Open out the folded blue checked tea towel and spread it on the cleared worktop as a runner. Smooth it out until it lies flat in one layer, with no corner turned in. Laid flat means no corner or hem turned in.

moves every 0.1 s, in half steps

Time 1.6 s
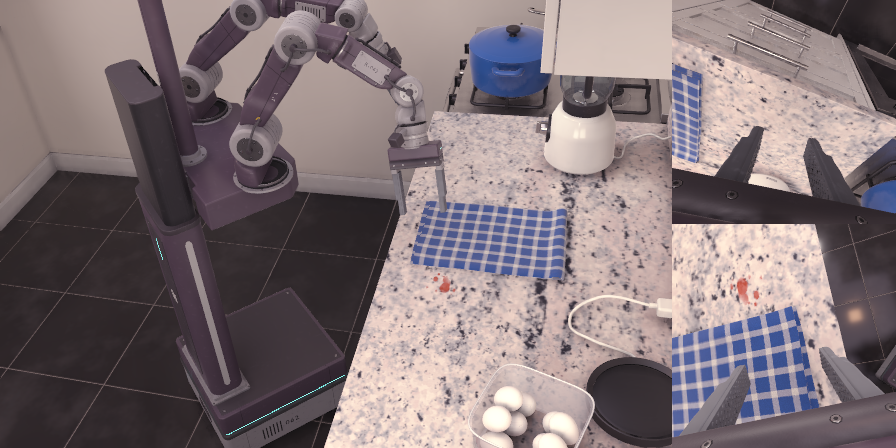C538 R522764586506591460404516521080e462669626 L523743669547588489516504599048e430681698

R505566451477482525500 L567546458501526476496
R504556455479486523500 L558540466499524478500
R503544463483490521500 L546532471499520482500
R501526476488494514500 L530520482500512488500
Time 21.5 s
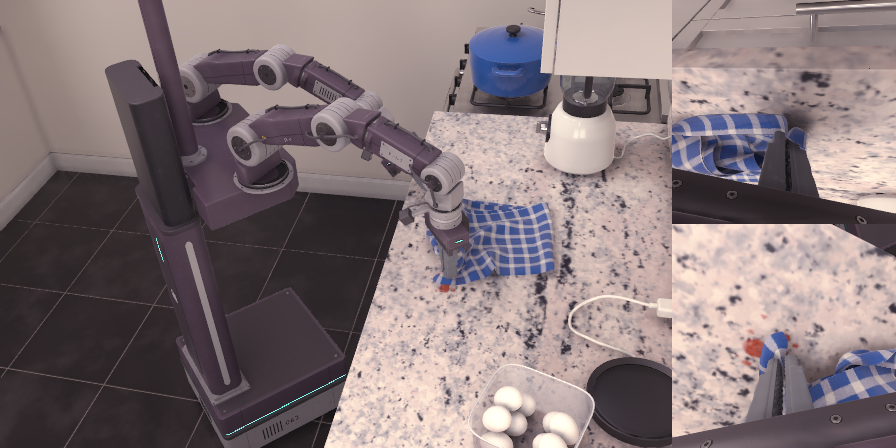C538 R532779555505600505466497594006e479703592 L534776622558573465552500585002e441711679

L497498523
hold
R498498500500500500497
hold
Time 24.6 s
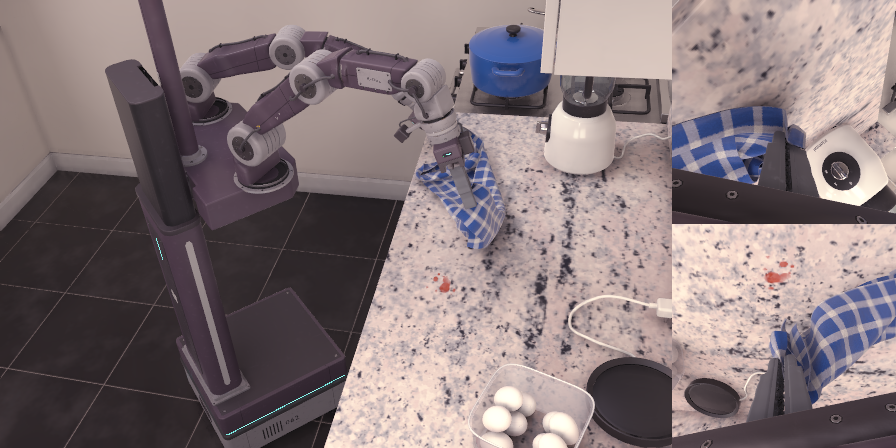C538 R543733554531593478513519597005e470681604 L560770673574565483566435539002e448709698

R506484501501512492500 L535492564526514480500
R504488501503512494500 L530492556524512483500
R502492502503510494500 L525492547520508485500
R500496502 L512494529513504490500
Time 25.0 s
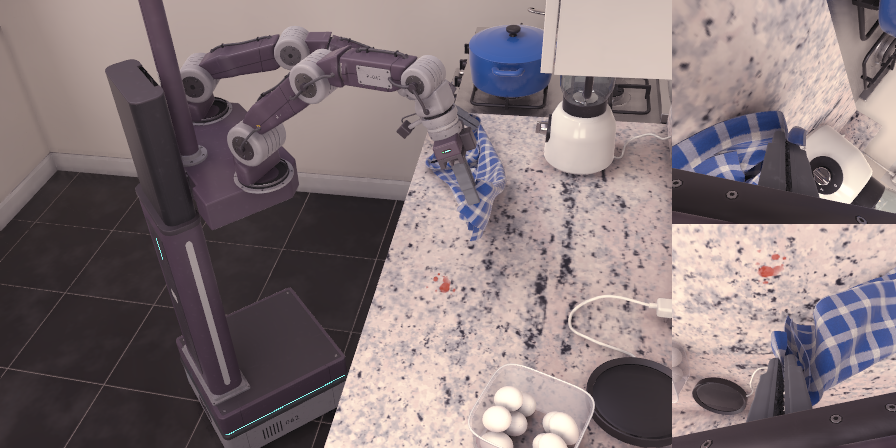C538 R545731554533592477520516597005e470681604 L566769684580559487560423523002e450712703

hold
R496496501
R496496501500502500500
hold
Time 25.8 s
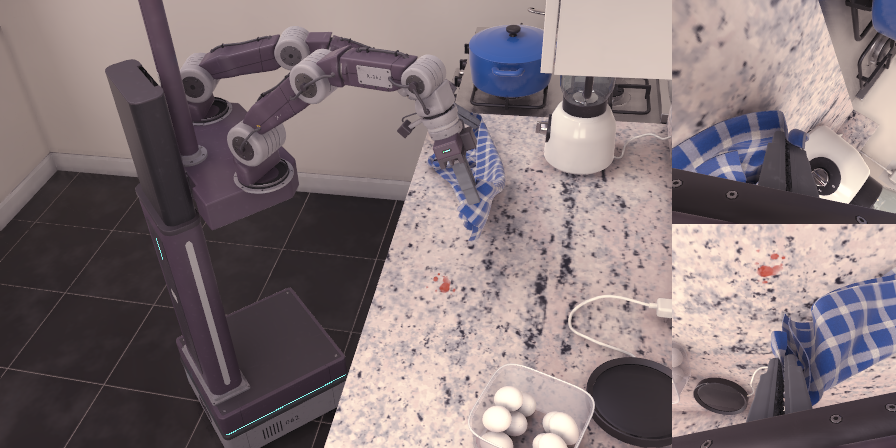C538 R545731554533592477521516596005e470681605 L566769684580558487560423522002e451712703

hold
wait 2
L496496503500502500500
hold
hold
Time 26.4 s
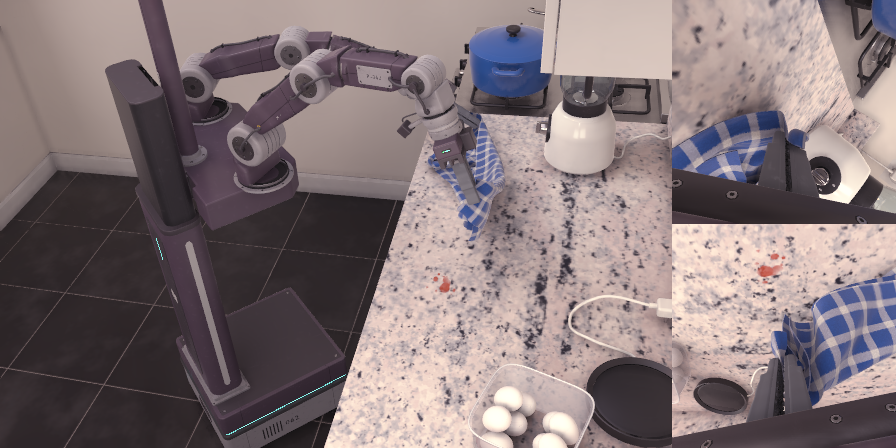C538 R545731554533592477521516596005e470681605 L566769684580558486560423521002e451712704

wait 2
L496498501
hold
L495504495496498501500
L489522479487492506500
L483534464475488512510
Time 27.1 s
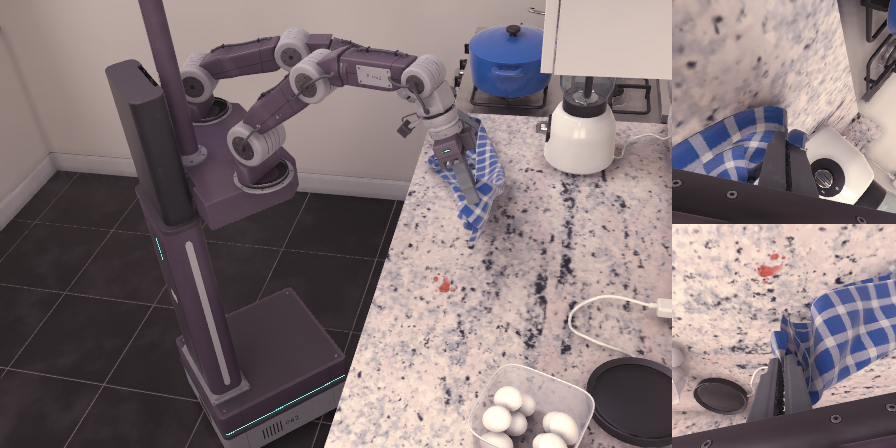C538 R545731554533592477521516596005e470681605 L565772681579560485561426529002e451713703

R496498501 L478528461472484514505
L477516465472482514514
L476504471474482514500
L472498476476482515518
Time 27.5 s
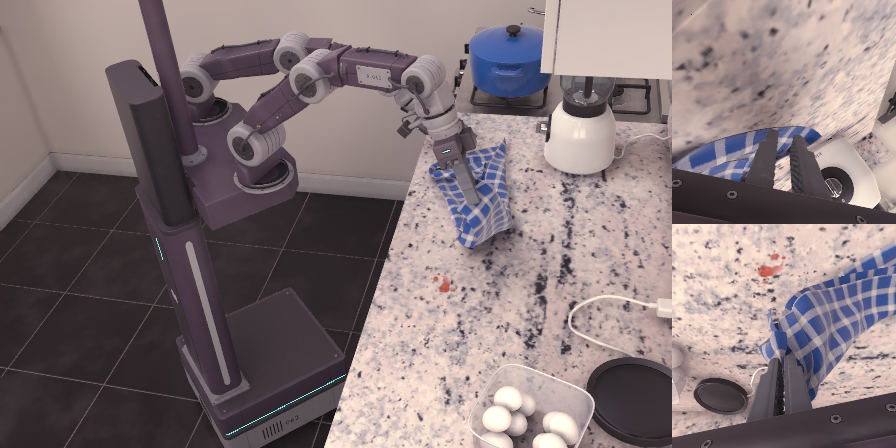C538 R545731554533592477521516596004e470681605 L561775674575564483563441550025e450714700

L471492480476480517500
L469490480476480519506
L463484479478480519500
L459480480481480521507
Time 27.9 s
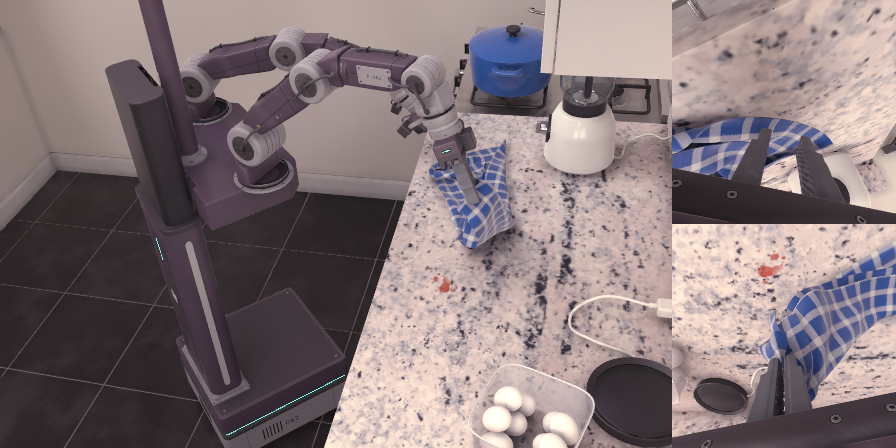C538 R545731554533592477521516596004e470681605 L555773669568571482561459568038e449709698

L459480480481480521500
L460482475481478521503
L463490469478478519500
L469496466478478515500
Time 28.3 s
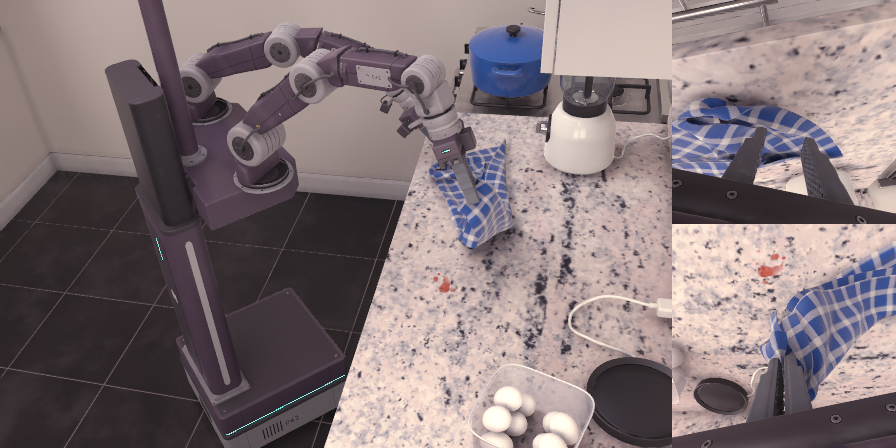C538 R545731554533592477521516596004e470681605 L547770664560578481553479582041e446705695

L470502462478478513500
L472506457477476511503
L474510455477476509500
L478510459481480509500
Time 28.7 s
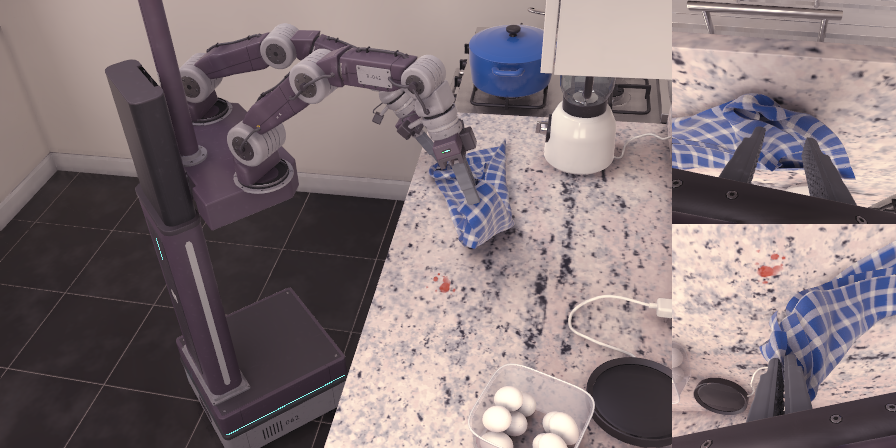C538 R545731554533592477521516596004e470681605 L542772655557579479539496592044e445704692

L487506478489488506500
hold
hold
hold
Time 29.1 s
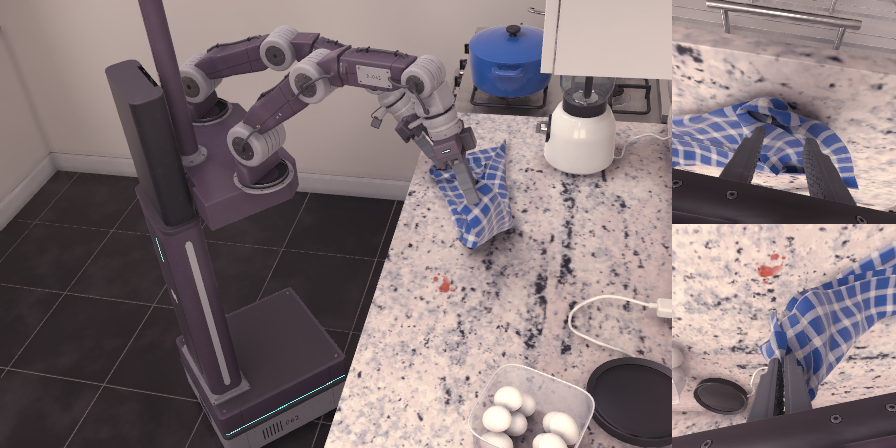C538 R545731554533592477521516596004e470681605 L542773653557579478536500593044e444705690

L498490474497506492503
L501484447494510487504
L503488437492510485500
L504500443494508485500
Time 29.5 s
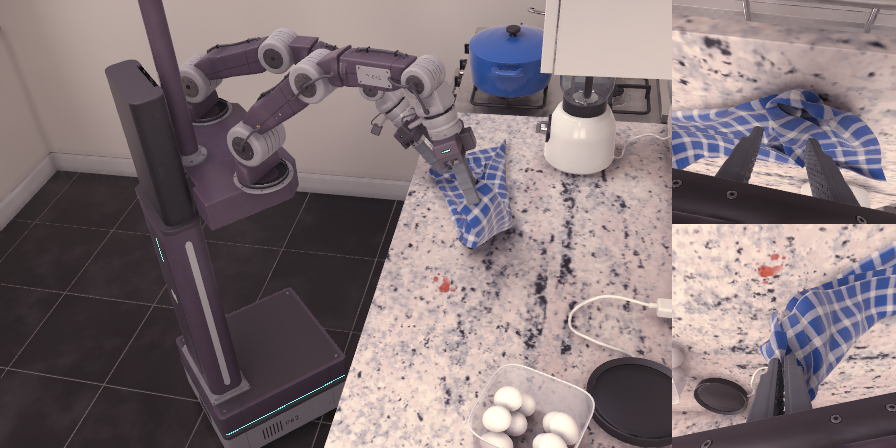C538 R545731554533592477521516596004e470681605 L543771642562573472541500591048e444705688

L503516463496506488500
L498528482
L497530496
L496524501498500500482
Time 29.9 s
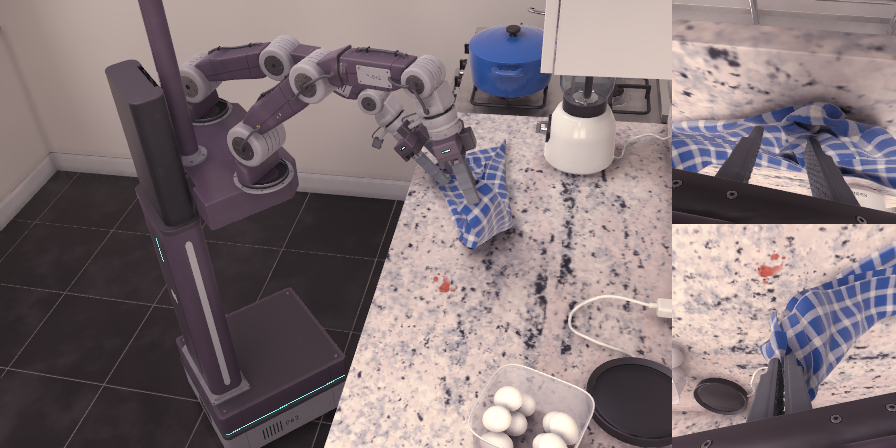C538 R545731554533592477521516596004e470681605 L543777639564571470543500590048e444709686

L496516503
hold
L498500502
hold
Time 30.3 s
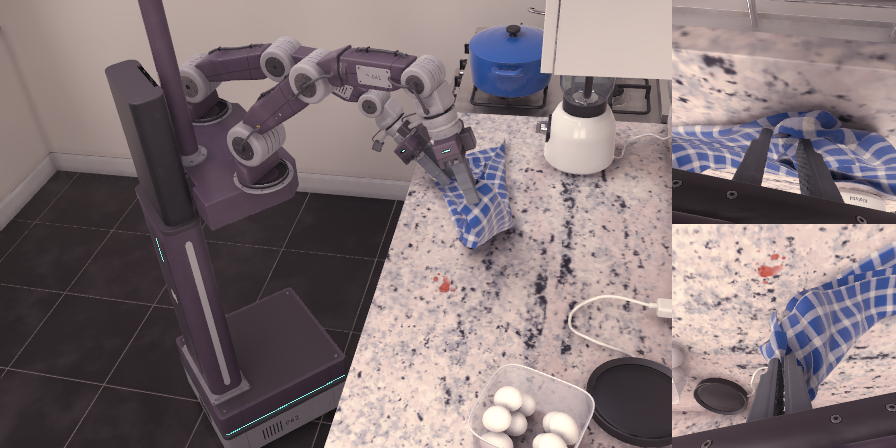C538 R545731554533592477521516596004e470681605 L543779639564571469543500590030e444710686

L498498502500500500490
L496498503500500500490
L496498501500500500490
L496498501500500500490
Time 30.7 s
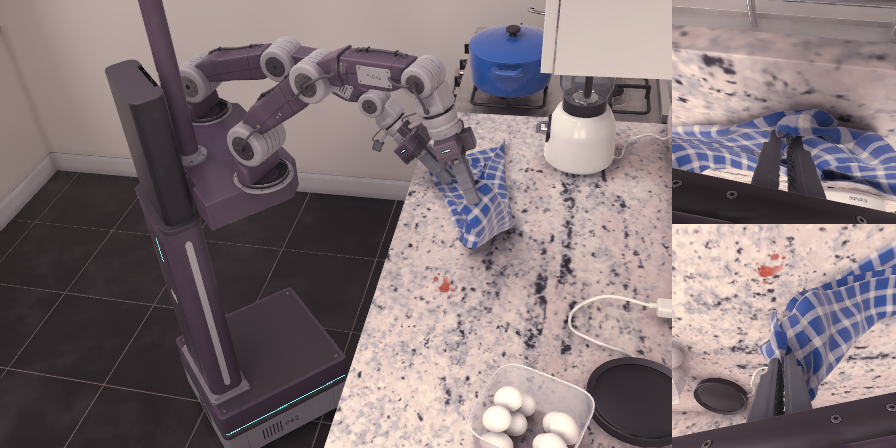C538 R545731554533592477521516596004e470681605 L543778639563571469543500590010e444710686

hold
hold
L498498500500500500495
L498498500500500500495
hold
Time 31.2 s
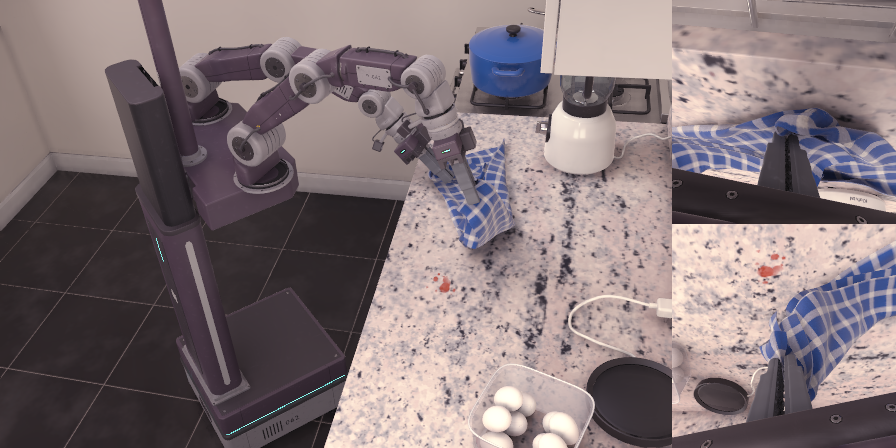C538 R545731554533592477521516596004e470681605 L543778639563571470543500590003e445710686

L496498503
hold
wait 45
L498496502
L497494505
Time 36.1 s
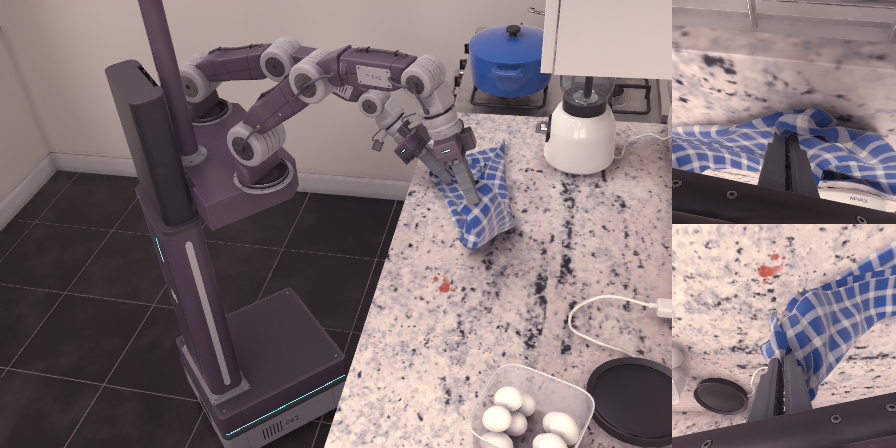C538 R545731554533592477521516596004e470681605 L543778639563571470543500590003e444710686

L496486515503498504500
L497472533503496506500
L497470535503496506500
L497484521
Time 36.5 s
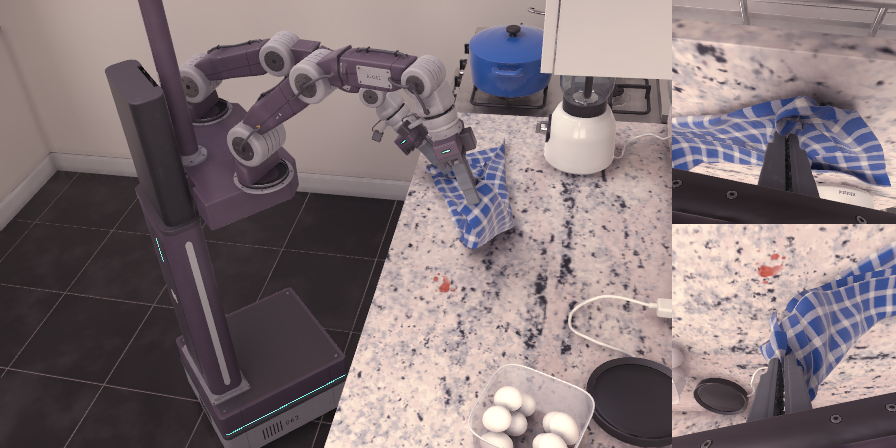C538 R545731554533592477521516596004e470681605 L543774644562573472541500591002e444707688

hold
hold
hold
hold
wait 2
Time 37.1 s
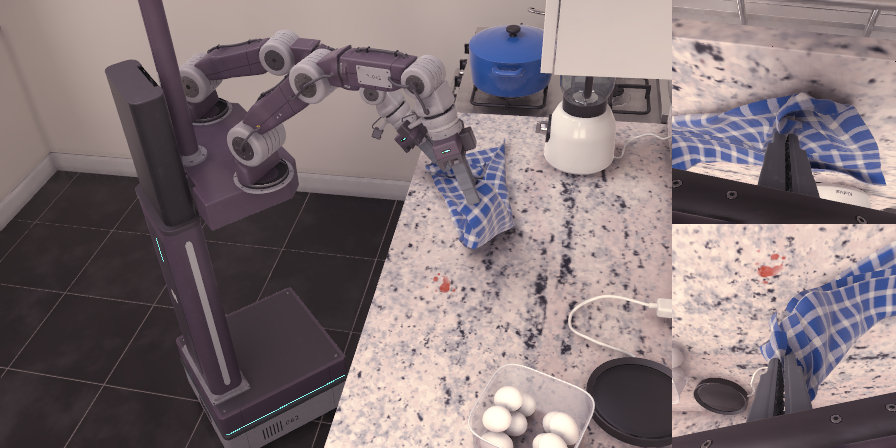C538 R545731554533592477521516596004e470681605 L543774644561574472541500591002e444707688

hold
R490498497504514497500 L500484530501494504500
R483496494509526495500 L506468558503488506500
R479494491511532492500 L510454571503486506500
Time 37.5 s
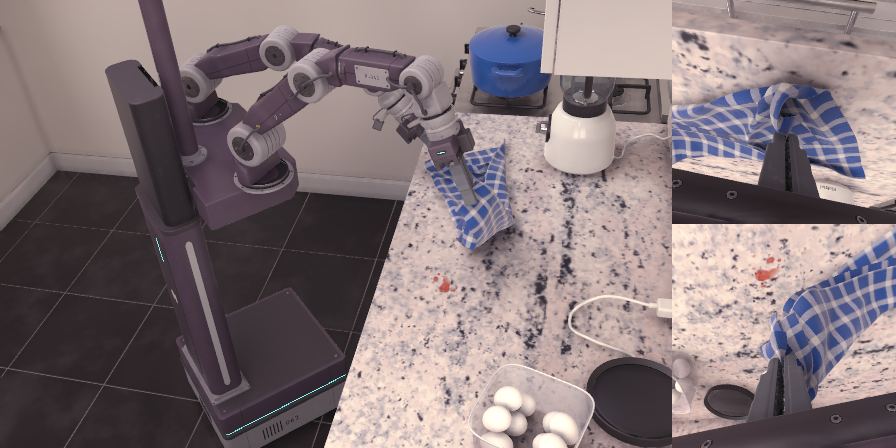C538 R543731553532592477533512594004e470681605 L544770652561576476536500593002e444705690

R479494491511532492500 L512446569500488502500
R480494489509530495500 L519434564500488498500
R482494486507526495500 L524428559499488492500
R486492486505524493500 L531420548496490484500
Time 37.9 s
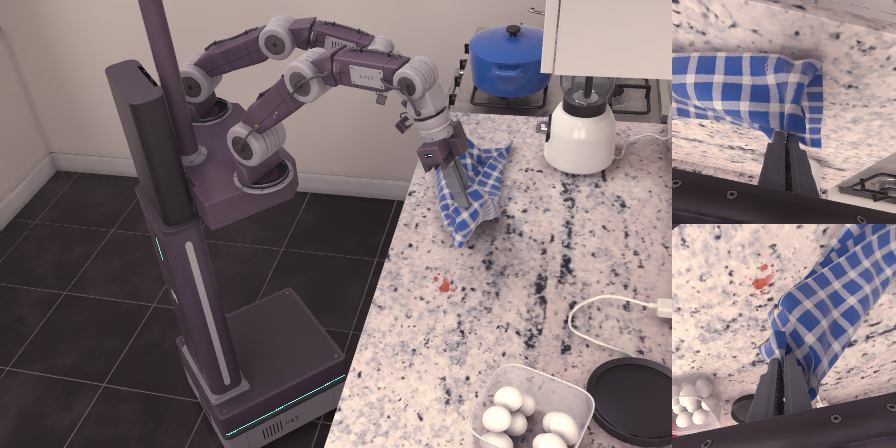C538 R540730550531592476551504586004e468680604 L549756665565574481528500596002e444700696

R486490486505522493500 L536418539495492478500
R488486488505520493500 L539412531492494475500
R492486487503520492500 L540410525492494471500
R496484488503520492500 L537412519492494471500
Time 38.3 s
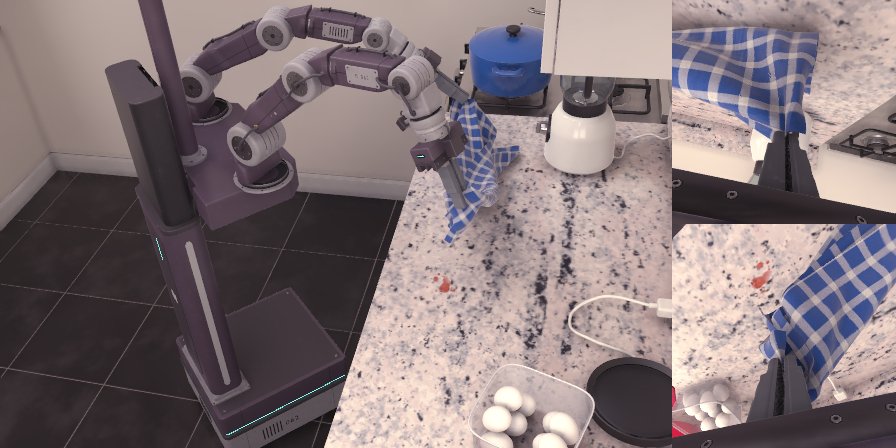C538 R538728547533591474564499577004e467679603 L557739670578560480524500597002e442696699

R498482488503520490500 L534418513494496471500
R499482490503516492500 L529430506494498475500
R499484492501512492500 L523446503495498478500
L510470501
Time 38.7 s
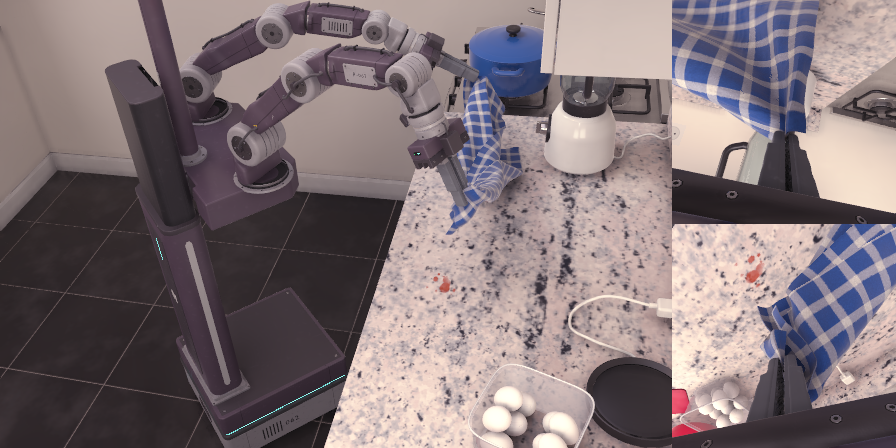C538 R539725545535589472571494570004e466679603 L564726672587546480522501597002e442695700

L502488502499500494500
hold
L496498503
hold
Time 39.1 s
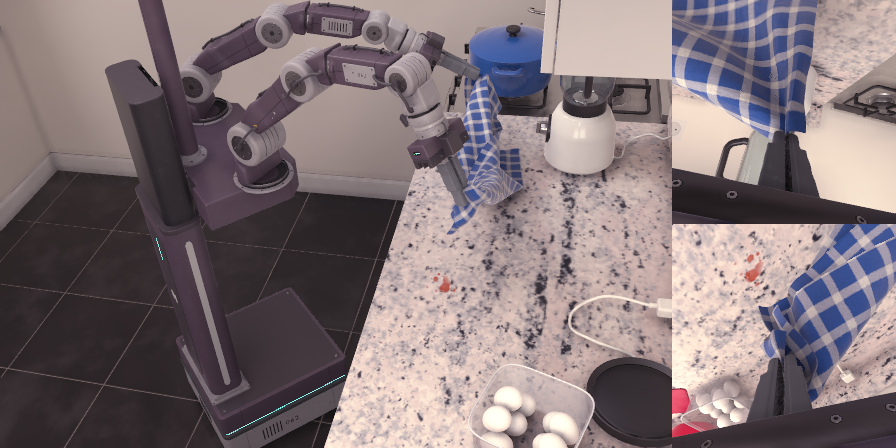C538 R539725545535589472571494570004e466679603 L564725672587545480523500597002e442694701

hold
R496496501 L496498501
hold
hold
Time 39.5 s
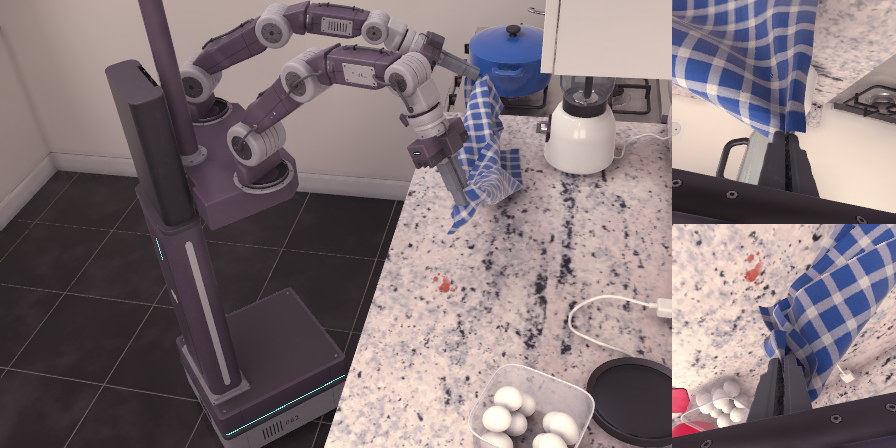C538 R539725545535589472571494570004e466679603 L564725672587545480523500597002e442694701

hold
hold
hold
hold
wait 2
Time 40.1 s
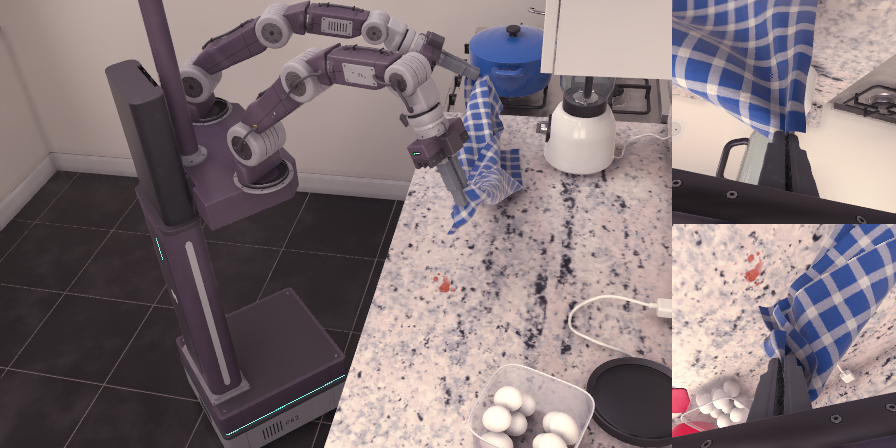C538 R539725545535589472571494570004e466679603 L564725672587545480523500597002e442694701

hold
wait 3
R496498501511510490500 L497496505
R496498501520520481500 L497496508
R496496499523524477500 L497496508
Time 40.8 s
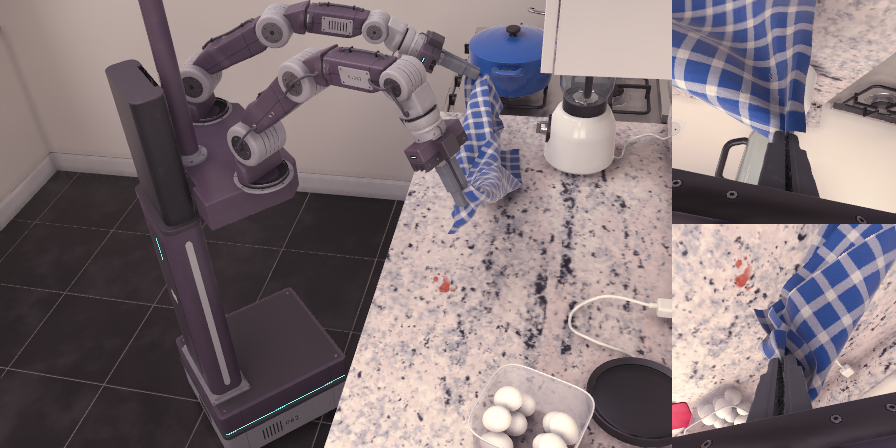C538 R539725545540589477576482562004e465679602 L564725672587545480523500597002e442694701

R496496499525524476500 L495496509500498500500
R494494501525524478500 L497496510
R496494501526524480500 L497496508
R496496501528522482500 L497496508
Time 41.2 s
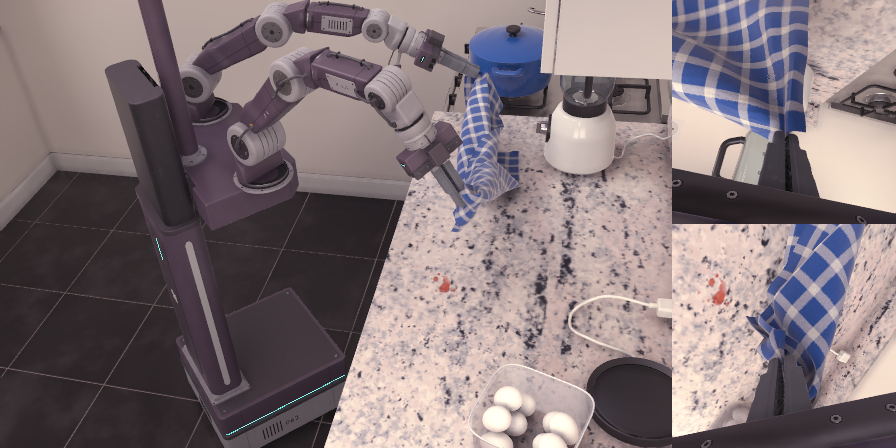C538 R539724545550586485581461544004e461677600 L564725674587545480522500598002e442694701

R496498501528522482500 L497494508
R494498501530522484500 L499496508500498500500
R494496501530522486500 L497496508
R494496501531522488500 L497496506
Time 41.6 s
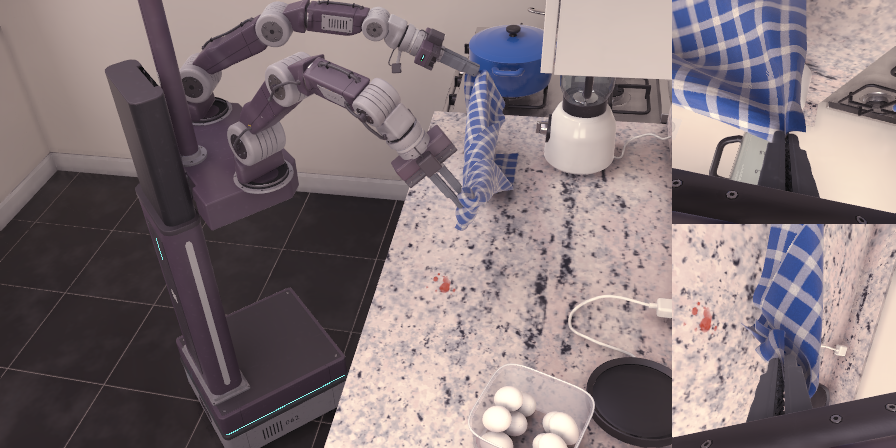C538 R538724544557582495581445520005e459678597 L564724675587545481521500598002e442694702

R494496503533522487500 L499496506
R494496503533522489500 L499496508
R496496503533520491500
R496496503533520491500 L497496506
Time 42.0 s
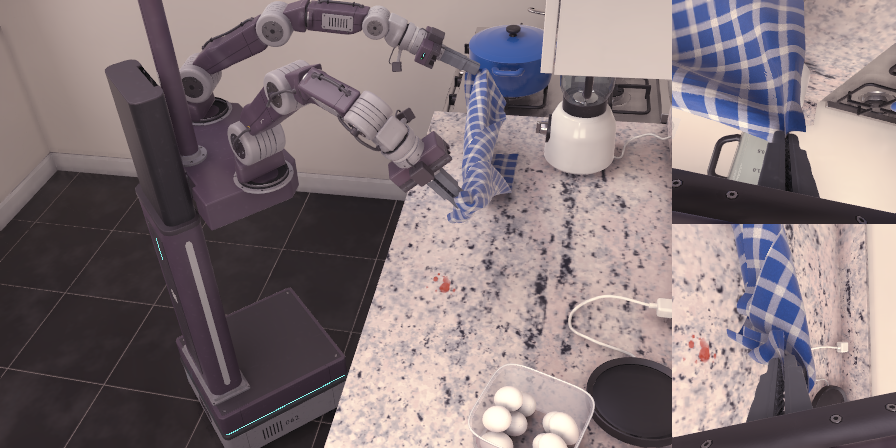C538 R538724545562578505578438494004e458680593 L564724676587545481521500598002e442694702

R496496503535520491500 L499496506500498500500
R494496501535520491500
R494496503535518491500 L497498505
R494498503535516493500 L497496505
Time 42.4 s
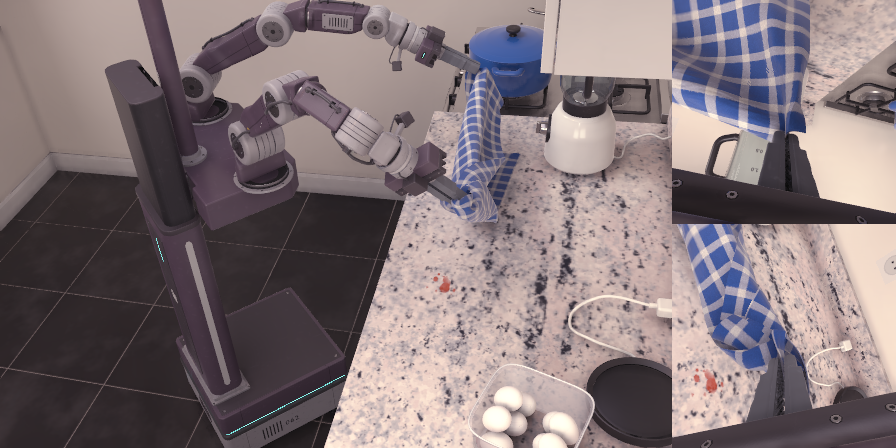C538 R537724545568572515572439468004e457683589 L565724677587545482520500598002e442694702

R494498503536516495500 L497496506
R494496503536516495500 L499498506
R497496505534514495500
R497496505522508497500
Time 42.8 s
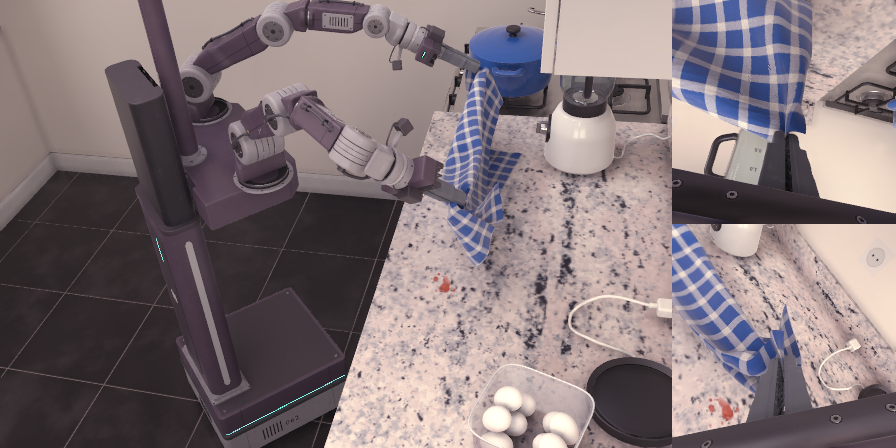C538 R537724545572565525566448446004e456688584 L565724677587545482520500598002e442694703

hold
hold
hold
hold
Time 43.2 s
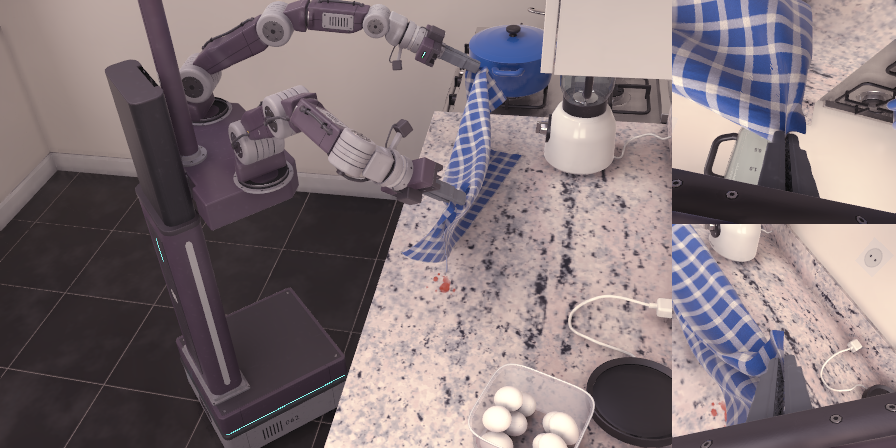C538 R537723545572564526566448445004e456688583 L565724677587545482520500598002e442694703

hold
hold
hold
hold
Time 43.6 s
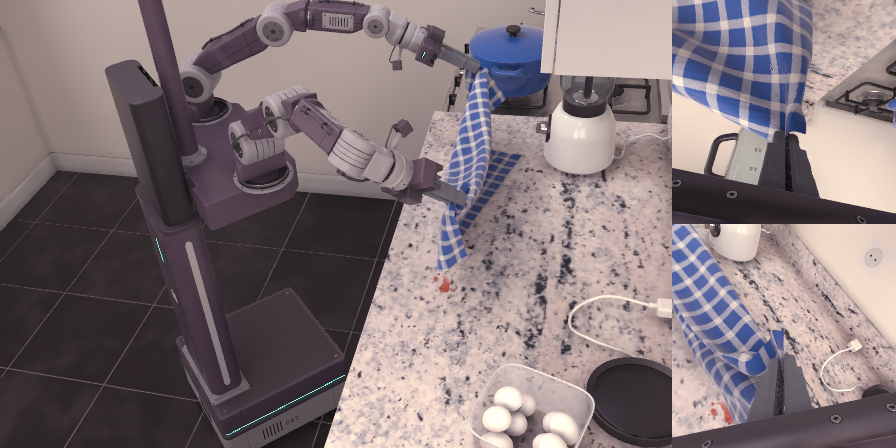C538 R537723545572564526566448446004e456688583 L565724677587545482520500598002e442694703

hold
hold
hold
hold
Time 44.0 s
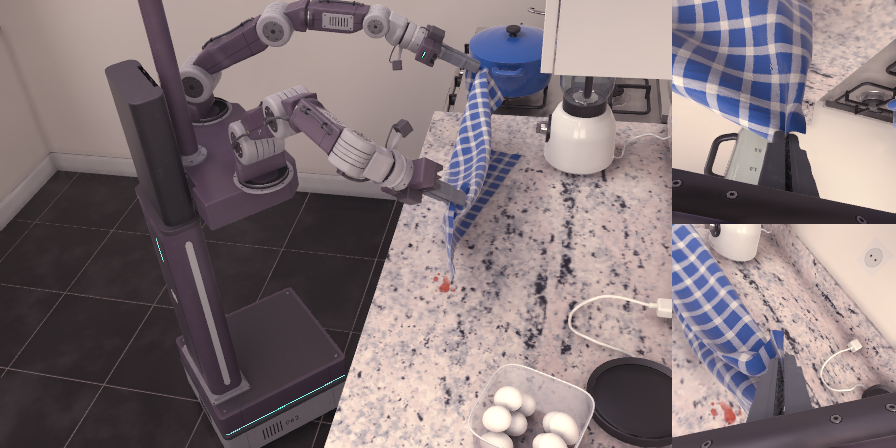C538 R537723545572564526566448446004e456688583 L565724677587545482520500598002e442694703

hold
hold
hold
hold
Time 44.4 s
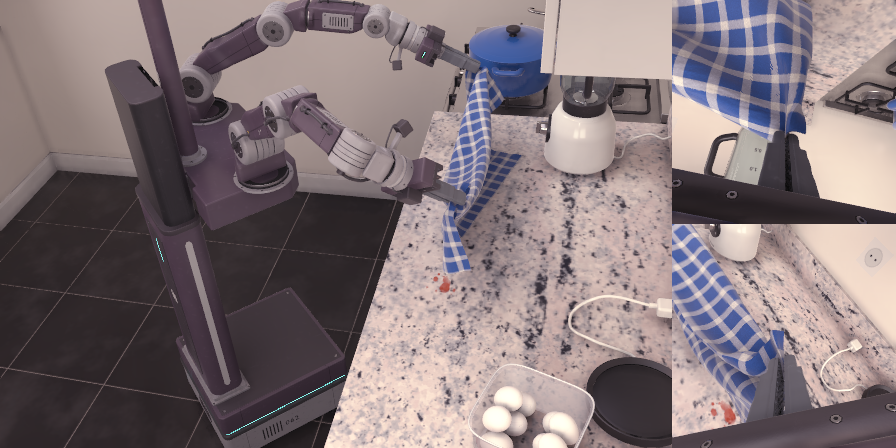C538 R537723545572564526566448446004e456688583 L565724677587545482520500598002e442694703

hold
hold
hold
hold
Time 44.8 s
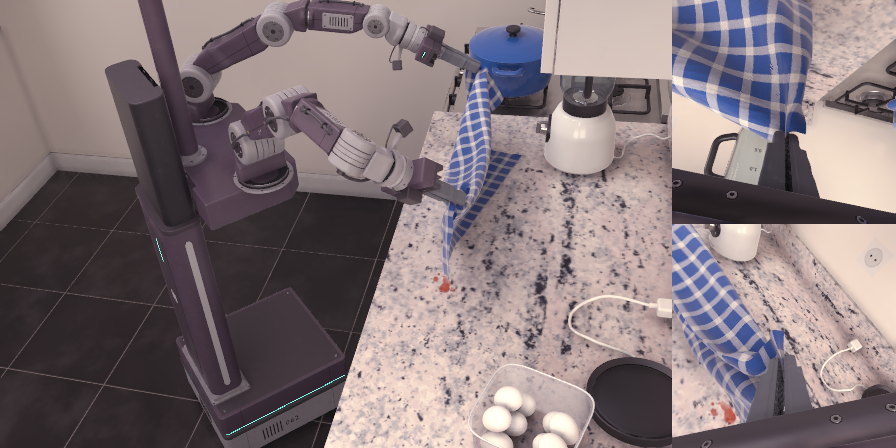C538 R537723545572564526566448446004e456688583 L565724677587545482520500598002e442694703

hold
hold
hold
hold
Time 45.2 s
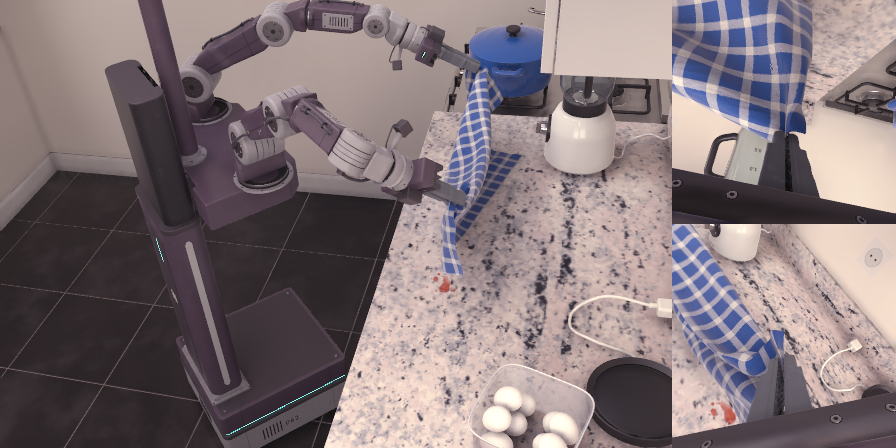C538 R537723545572564526566448446004e456688583 L565724677587545482520500598002e442694703

hold
hold
hold
hold
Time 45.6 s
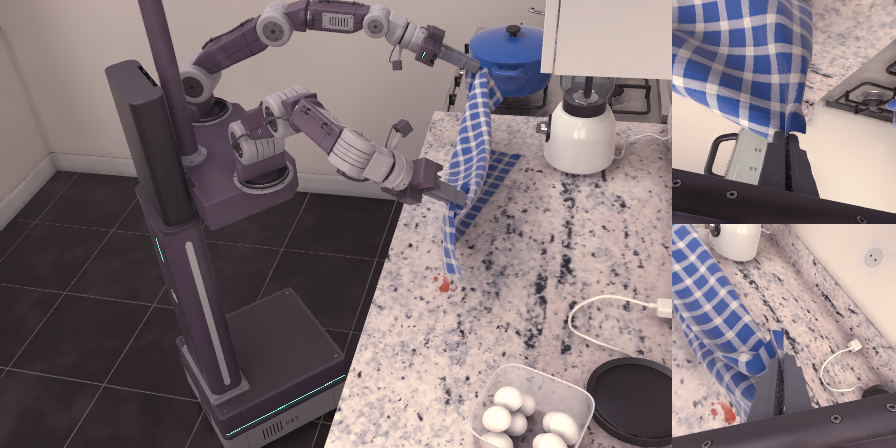C538 R537723545572564526566448446004e456688583 L565724677587545482520500598002e442694703

hold
hold
hold
R518488496487504494500 L512486498499498490500
R539480490474506487500 L525476492497500480500
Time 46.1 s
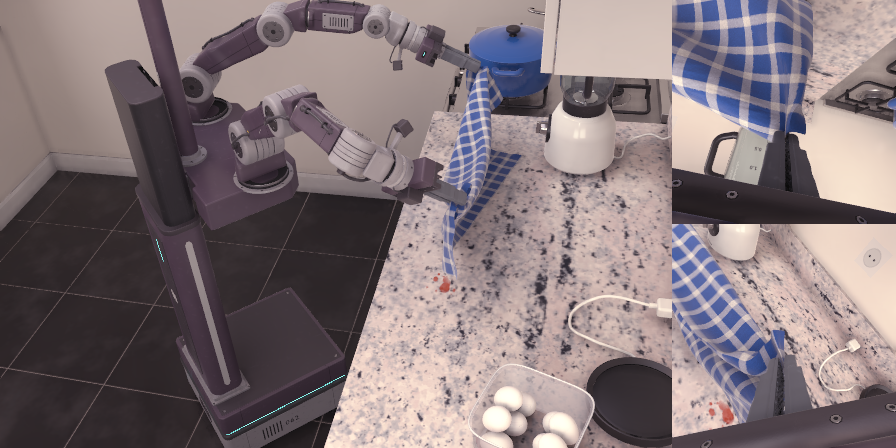C538 R538723545573564523565445447004e456687584 L566723677589543482520500598002e443695702

R543480492466504485500 L527478492495500478500
R535484493464502487500 L523484495496500482500
R521492493463500495500 L514490496498500488500
R507502495464496501500 L504500497
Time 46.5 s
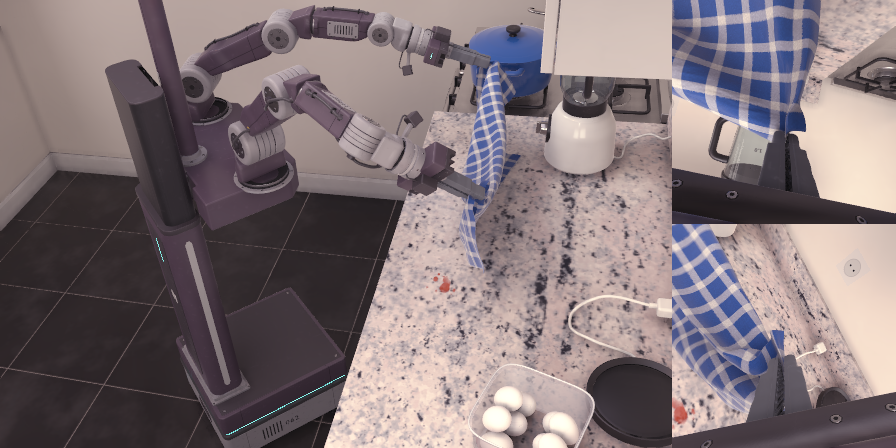C538 R546720543578562507559429462004e457681592 L571720675593532481520500598002e445699702

R490522497465492507500 L490518501501500504500
R476544501465488511500 L480538505502500514500
R464564505468486515500 L473554508503500522500
R460574506470484516500 L467566511506500525500
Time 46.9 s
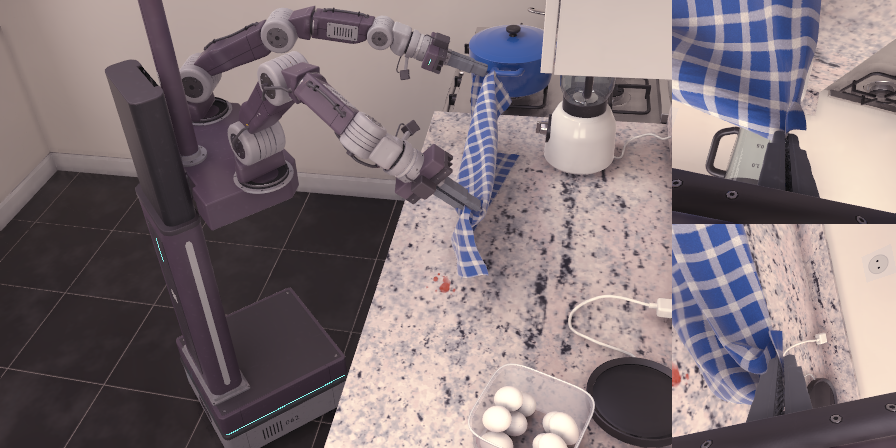C538 R543729543574567497566427485004e455676597 L568727676590539481520500598002e444698702

R457578508470482518500 L465572511506500527500
R455578508470482518500 L463570509506500525500
R455570508472482518500 L463566509505500522500
R453564509473482520500 L461560510505500520500
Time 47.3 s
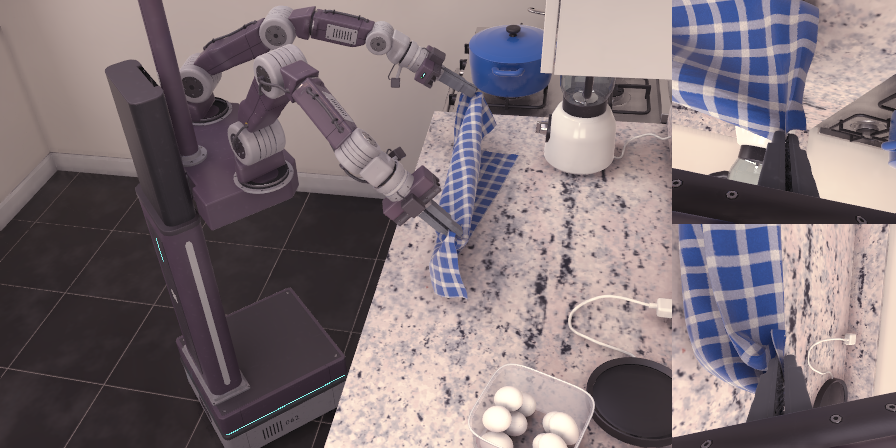C538 R534746544566574491575434509004e453674599 L562742677582555483520500598002e444697702

R451560509473480522500 L461558510504500518500
R451558509475480524500 L461558510502500518500
R449556509477480525500 L461558511502500516500
R447554511479480525500 L459556512504498514500
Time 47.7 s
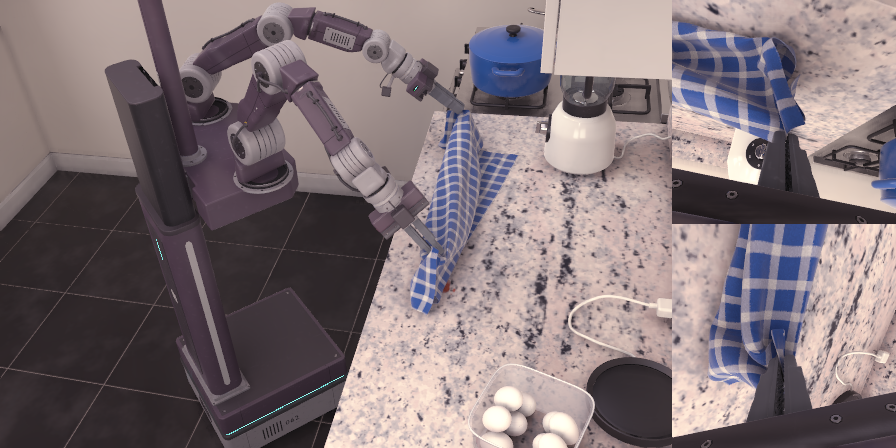C538 R524758546555582485581450531004e452672601 L554755679574565484520500598002e443695702

R445550512481478525500 L457554512504498514500
R445548510484478527500 L455552510502500514500
R443546510486478528500 L455548510502500514500
R443542512488476528500 L455546510504500512500
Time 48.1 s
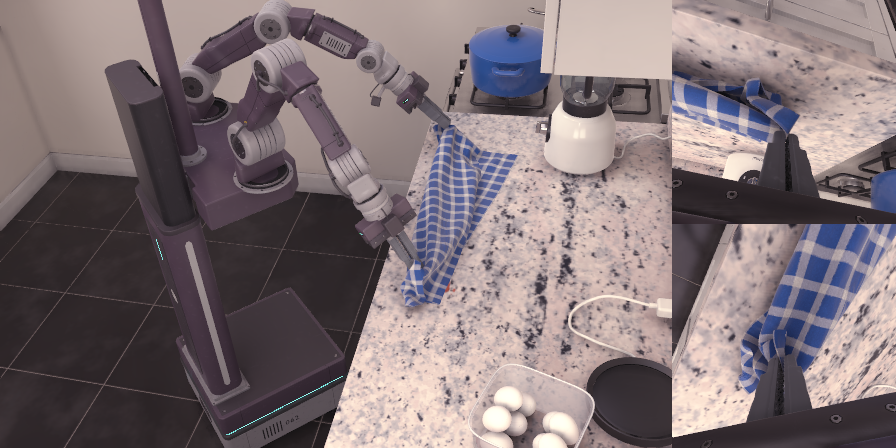C538 R513769548542589483582470549004e452672602 L545766681568572486520500598002e441692703

R445538512489474526500 L455542510504500512500
R445534512492474527500 L455538512501500510500
R445530512494474527500 L455536512501500510500
R449526511493476525500 L459532510501500508500
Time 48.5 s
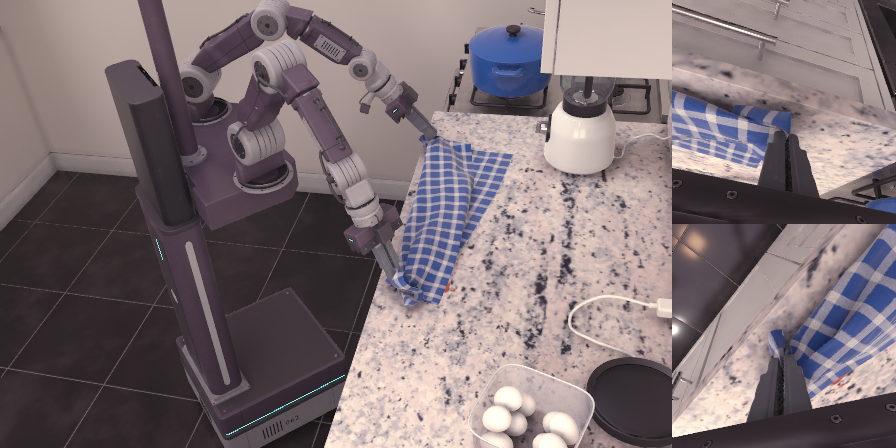C538 R502776550529594484575489565004e452672601 L536775683563577488520500598002e439690703

R467514507496486517500 L473518506501500506500
R486504504 L488506504
hold
hold
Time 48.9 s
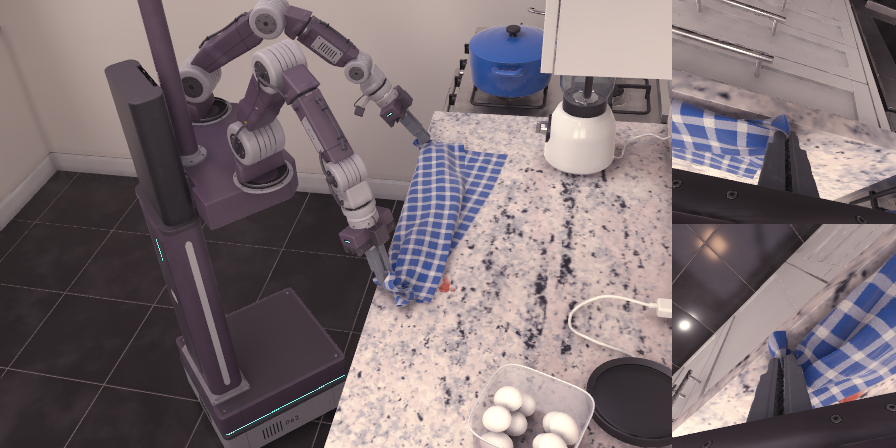C538 R498778551523596484571495570004e452672601 L533777684561578488520500598002e439689703

hold
hold
hold
L500498502
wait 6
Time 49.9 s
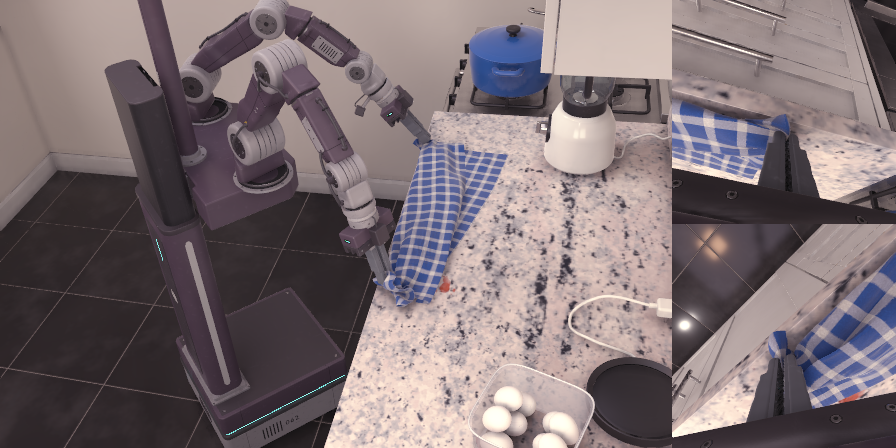C538 R498778551523596484571495570004e452672601 L533777684561579488520500598002e439689703

R498500502500500500521 L489494506500500502500
R498498502500498500531 L477488509501500506500
R494486503500496502500 L467488511501500508500
R494468503498492502510 L459492512501500510500
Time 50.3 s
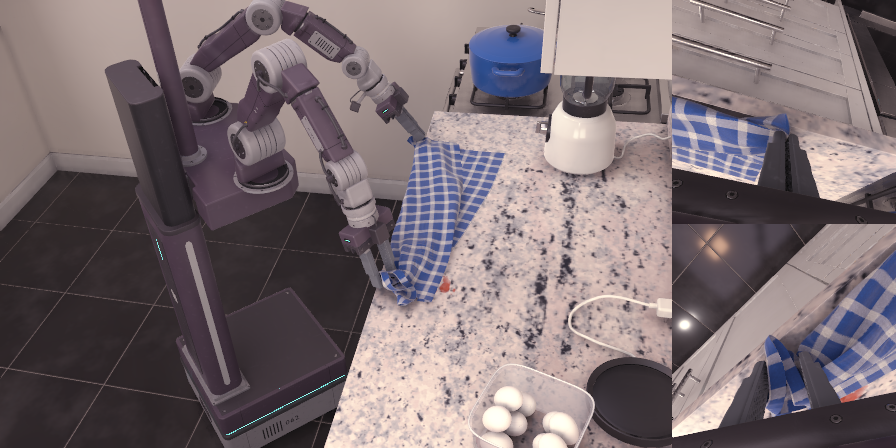C538 R498777551522596485570496572044e452672602 L528776685557581488520500598002e437687704

R500450502498484502500 L458498514503498510500
R512442500498478502500 L458502516503498510500
R532454496498474502500 L464506515501498510500
R551474493499474504500 L469508512501500510500
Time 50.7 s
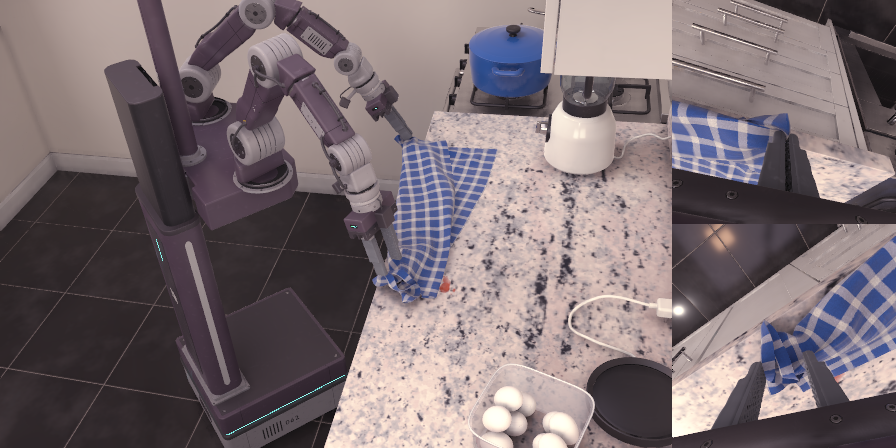C538 R502767550523596487557498582044e451670604 L520776688552585490519500598002e434683705

R567498491499474504500 L479508509501500508500
R571516490498474502500 L487506506501500506500
R560528494498478502500 L492504503
R542530496498484500500 L494500503
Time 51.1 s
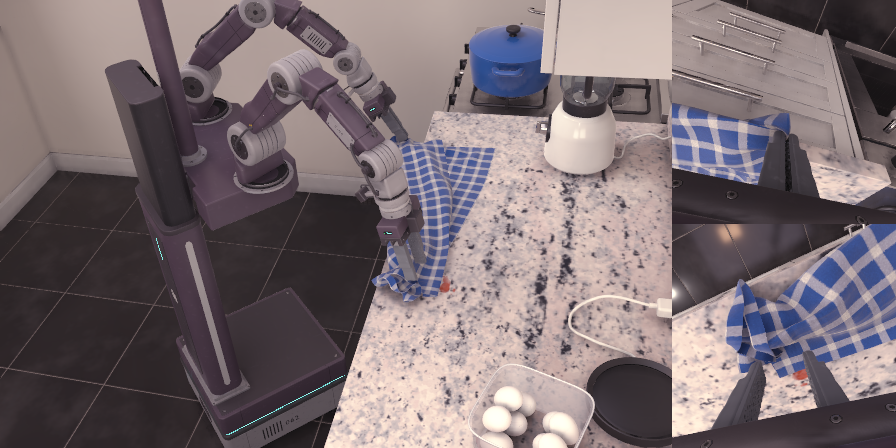C538 R515771549521597490542500591044e460677599 L518778689549587491519500598002e433682705

R522520499500490498500
R506506501500496498500
L496500503
hold
